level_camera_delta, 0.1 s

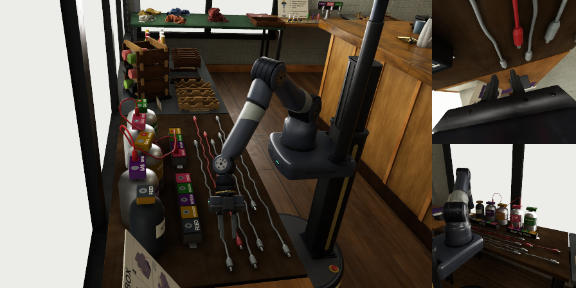R 87 816 863, 10 72 -68, 99 0 14, 28. Base. Camera 891, 3 49 87, 100 -6 0

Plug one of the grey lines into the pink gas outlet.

R501510494498501499500 B500500500
